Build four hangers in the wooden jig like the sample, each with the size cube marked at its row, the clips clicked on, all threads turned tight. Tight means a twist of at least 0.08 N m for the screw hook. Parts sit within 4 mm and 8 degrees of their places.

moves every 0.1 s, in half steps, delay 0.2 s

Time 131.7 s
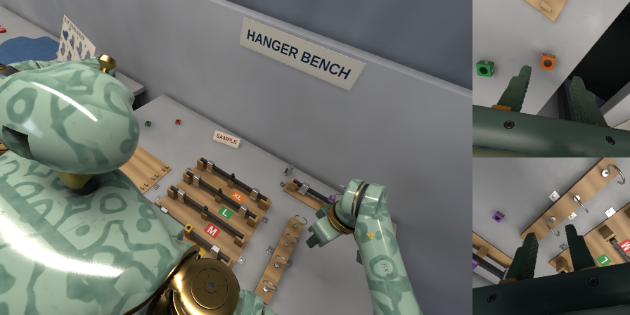C550 R573634298499600499411499455036e573599229 L389668443499600499402499521050e349599385

hold
hold
hold
L503516501
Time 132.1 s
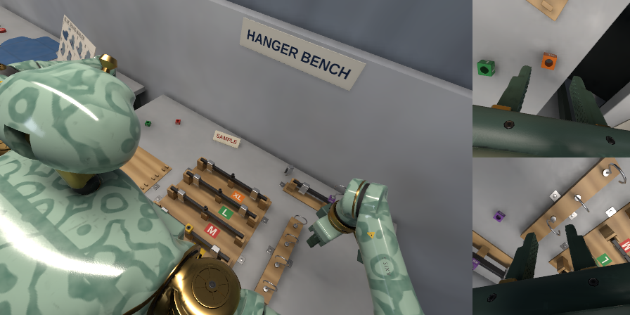C550 R573634298500600499411499455036e573599229 L389668443499600499402500521050e349599385

L504532501
L504540501
L503542501501500497500
L501544502
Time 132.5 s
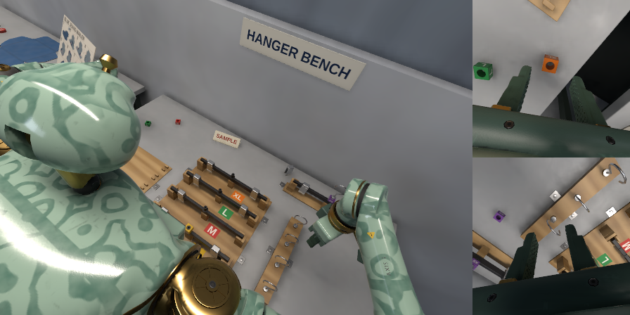C550 R573634298500600499411499455036e573599229 L390674443499600499402499521050e350600386

L500542500
L499534498
L499524498
L500512500
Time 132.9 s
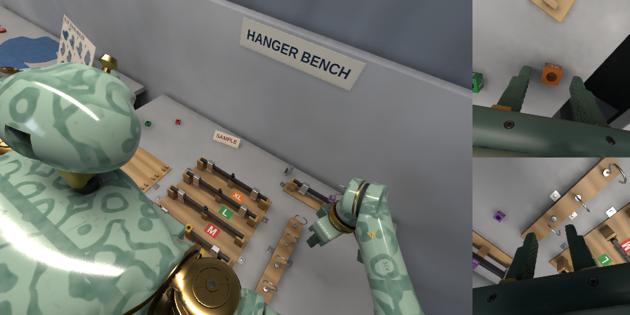C550 R573634298500600499411499455036e573599229 L390683443500600500402500521050e352602387

hold
hold
hold
L499498498500500500460
L499500498500500500460
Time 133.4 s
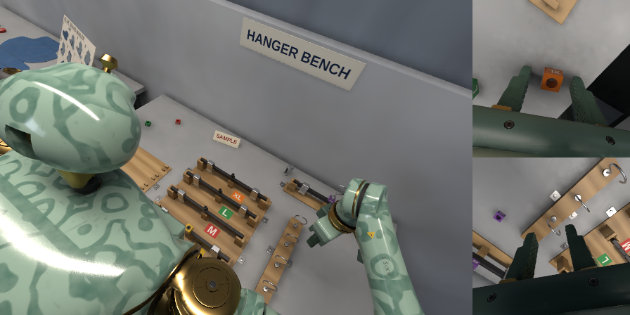C550 R573634298500600499411499455036e573599229 L390685443500600500402500521050e352603387

L500500500500500500467
hold
L500488500
L499470498
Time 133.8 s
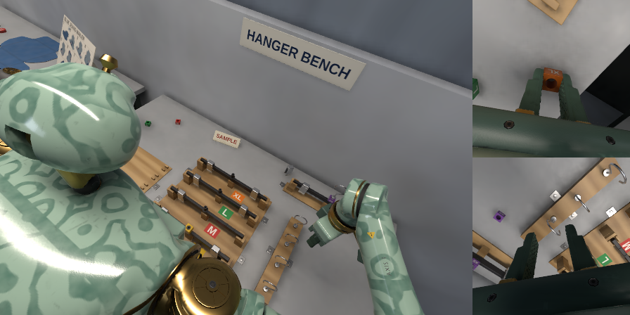C550 R573634298500600499411499455036e573599229 L390684443500600500402500521021e352603387

L515456488500502500500
L546448473500504500500
L572450458500506500500
L592458447500508500500
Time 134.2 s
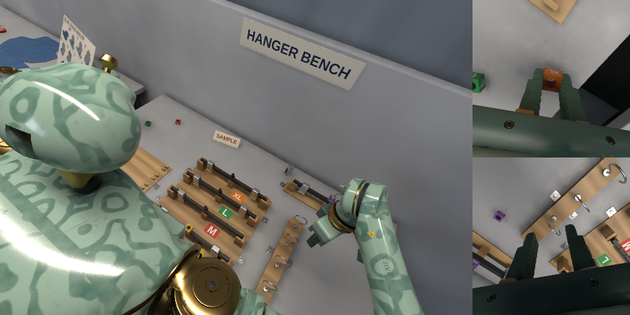C550 R573634298500600499411499455036e573599229 L393678441500600500402500522021e351601386

L604466440498508501500e529482522
L607470437498508501500
L607474437500508500500
L608476434499508498500
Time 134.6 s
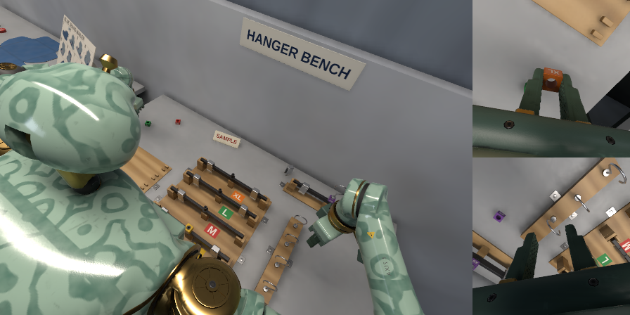C550 R573634298500600499411499455036e573599229 L413669430500600500404500527021e356597390

L608478434497508499500
L608480434498510501500
L609482436500510500500
L609482436499508498500e594474526
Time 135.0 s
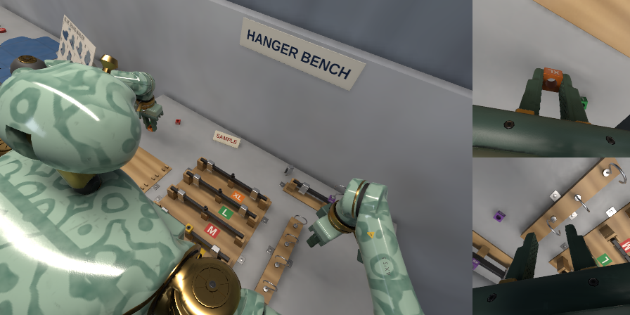C550 R573634298500600499411499455036e573599229 L436664416500600500406500533021e370594398

L609482436499508498500e598474521
L607482435499510498500
L607484435499510498500
L609486436499508498500
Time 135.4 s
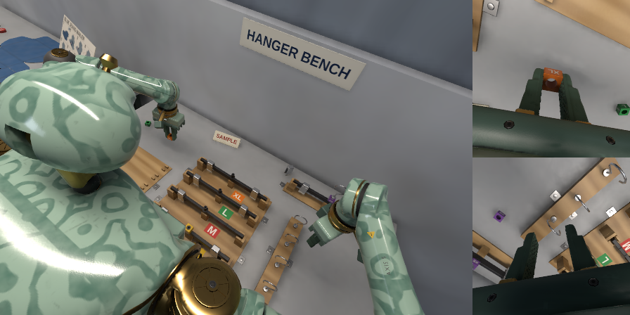C550 R573634298500600499411499455036e573599229 L460660402499600500408499539021e392590402

L609488436499508498500
L609488436499508498500
L608490434499508498500
L608490434502510499500
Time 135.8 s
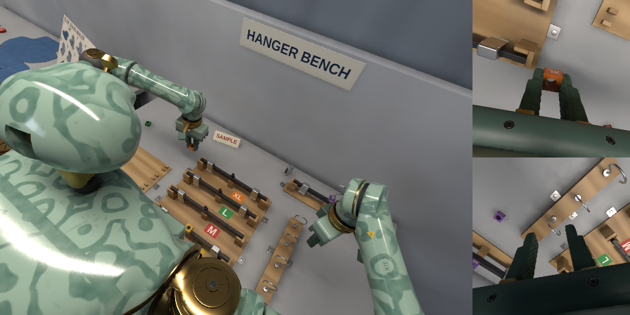C550 R573634298500600499411499455036e573599229 L483658388499600499411500545021e417587400

L605492438502510499500
L602496441499508498500
L588504448499506498500
L567510462501506497500
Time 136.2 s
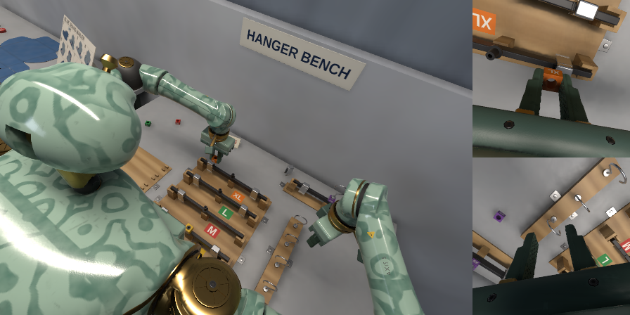C550 R573634298500600499411499455036e573599229 L507656374499600500414499551021e441587390

L543512477
L518508491
L503504501499500498500
hold
